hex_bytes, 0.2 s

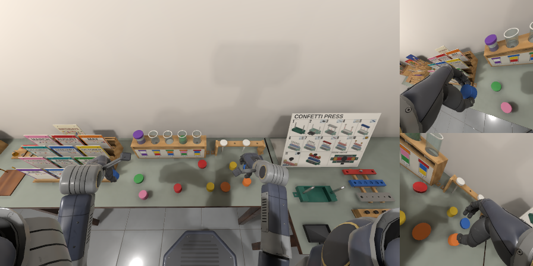R 208 669 312, -1 100 1, -3 -1 100, 50, tips 15 14 124, 24 80 126, 7 79 125, -10 40 66, -22 39 59. L -334 566 242, 0 100 0, 59 0 -81, 31, tips 15 -23 124, 24 -68 125, 6 -69 126, -10 -42 56, -22 -42 51. Base. Head 0 52. Camera 1588, 0 79 62, 100 0 0

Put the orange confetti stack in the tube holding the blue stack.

6EC73A95E8007F18257988008008008008008008008008008008008008008008009E39557617FD80F90CD4E800800800800800800800800800800800800800800800800800800800800
